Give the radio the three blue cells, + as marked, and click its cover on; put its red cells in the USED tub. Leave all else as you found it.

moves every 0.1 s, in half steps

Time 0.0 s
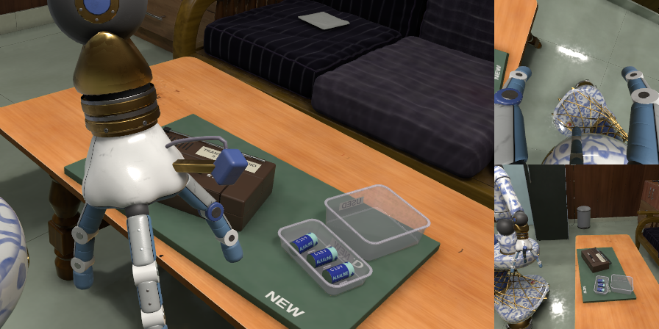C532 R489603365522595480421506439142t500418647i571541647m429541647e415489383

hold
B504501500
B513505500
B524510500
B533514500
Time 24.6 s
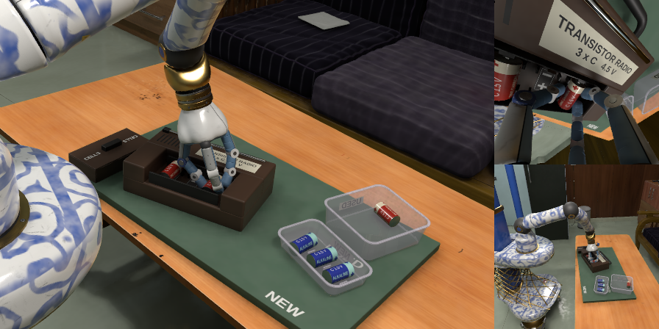C532 R502662497530595486586467461023t500471647i512509648m487509648e493545449

R500504500501500503500i493494498m505495499
Ri493494498m506495499
R500504500501500503500
R500504500502500505500m506494499
Ri497495498
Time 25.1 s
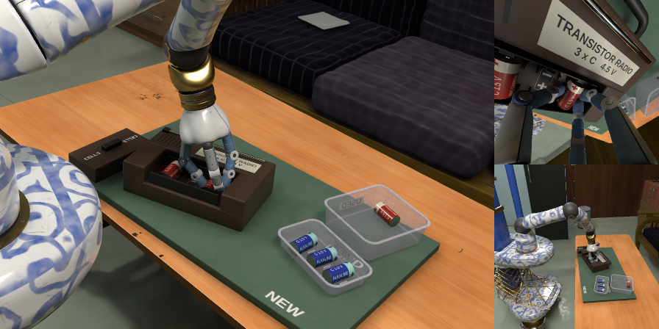C532 R502663497526596488587471460018t500471647i507508648m492508649e494545447

R498504499501500503500t500511496i486488490m513489490
Rt500521491i476482480m523483480
Rt500528486i469478471m530479471
Rt500527487i470479472m528480473
R498500499i471479473m528480474
R498492499
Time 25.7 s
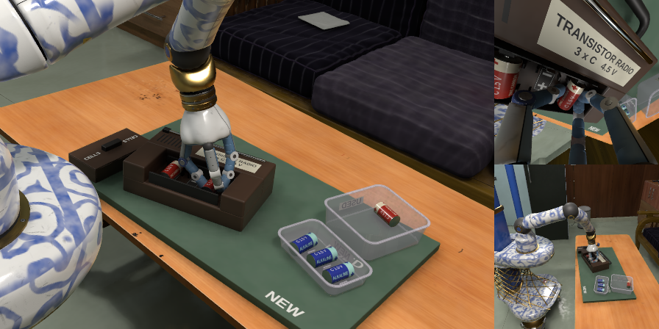C532 R502663496526596488587472460014t500472646i505507647m495507646e495545447

R498480499
R502458501501498498500
R512440499503492499500
R538432494508476497500e508450449
R569438488514460493500e518450429
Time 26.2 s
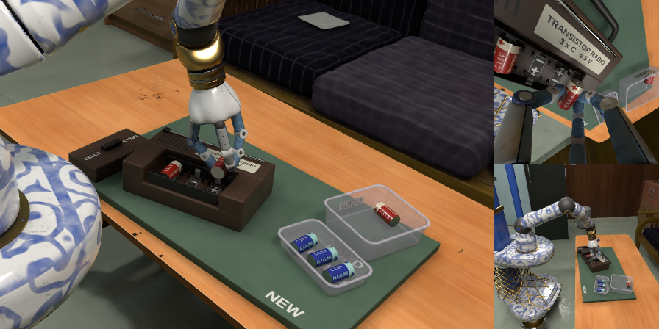C532 R508649496529596496591471470013t500472646i505507646m495507646e495536440

R593454486517446488500e518456420
R607468484517436482500e518468418
R612478482514432480500e521484422
R615486481509434480500
R619496483502434481500
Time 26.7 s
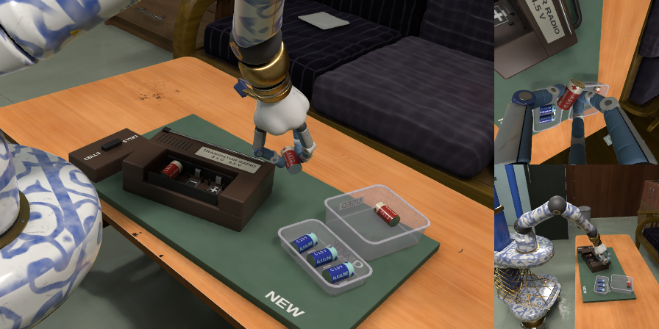C532 R537642492536589528588457522013t500472646i505507646m495507646e500530419

R619502483497436483500
R612508486492442489500e544562448
R604512489488448492500e552594440
R600518489486448493500e548614450
R602526490485446495500
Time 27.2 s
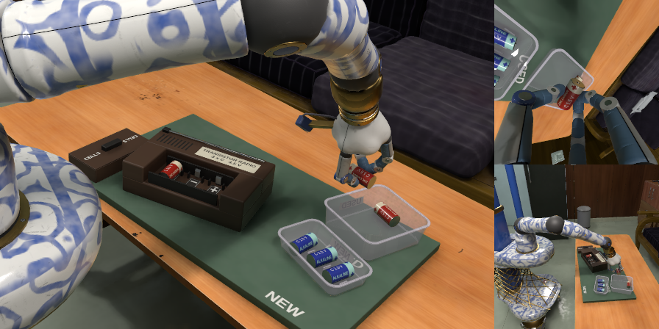C532 R564645490527589536564455563013t500472646i505507646m495507646e511550405

R587534490488452497500
R556538493493468497500
R530528497495482497500
hold
R502502501
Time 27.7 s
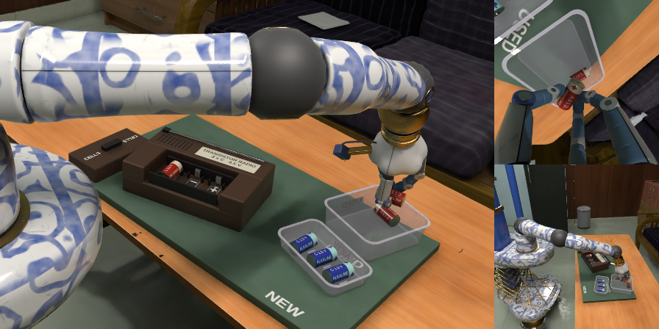C532 R577652488518592536545460580013t500472646i504507646m495507646e514568408

R500500500501500498500
hold
hold
R497504496497512501500
R496512494493524501500
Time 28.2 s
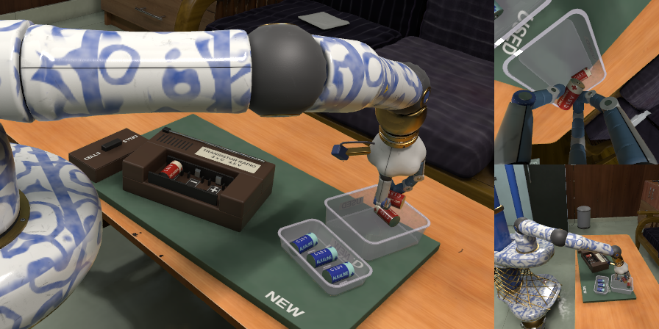C532 R577654487521592533549461578013t500472646i504507646m495507646e514568408

R498514495492528503500
R498516495493528501500
R498524495495524502500
R497532496496516500500
R499540497
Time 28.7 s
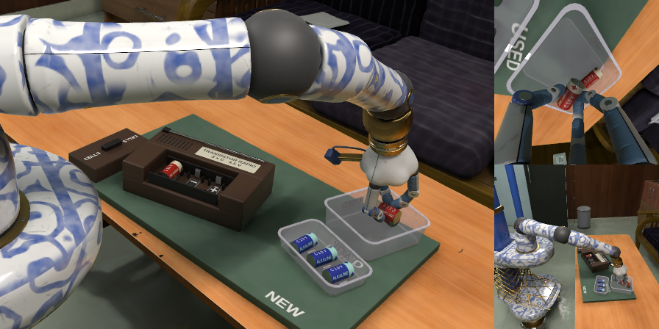C532 R577661486525594523565466568013t500472646i504507646m495507646e513566414

R498540499
R500540500
R500536500e501532503
R500528500
R500520500
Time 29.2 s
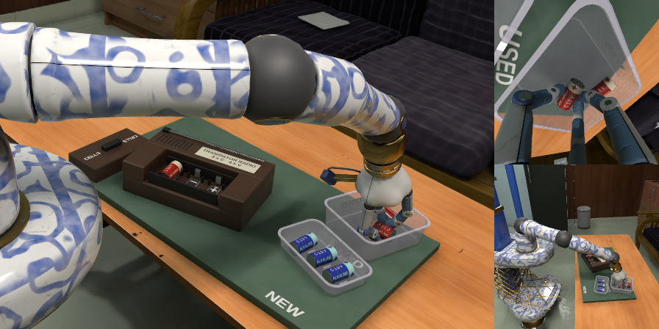C532 R577670485525594523565466568013t500472646i504507646m495507646e513574416

R500510500
hold
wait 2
Rt500514495i484489489m515489489
R500498500t500500499i499500500m501500500
R498498499t500499500i501500500m499500500
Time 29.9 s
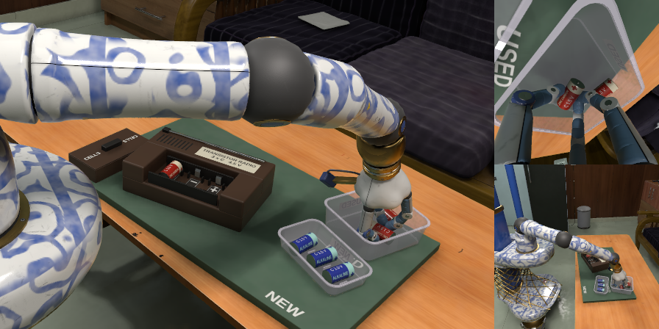C532 R577671485525594523565466568016t500471646i505507647m494507647e513575416

Rt500499500i501500500m499500500
Rt500499500i501500499m499500499
R499494497t500498500i502501499m498501499
R499476497t500492500i512504499m489505499
R498454499t500491500i516506500m484506500
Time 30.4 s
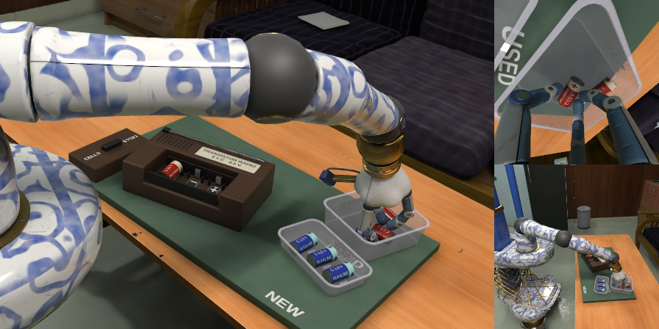C532 R576669485525594523565466568024t500467646i509509646m489509646e513572415

R493434501500498500500t500495500i515505500m487505500
R485420504499492497500t500501500
R461422508497478492500t500504500i504501500m497501500
R434434513496466485500t500505500e490420469
R415450517496456480500t500505500
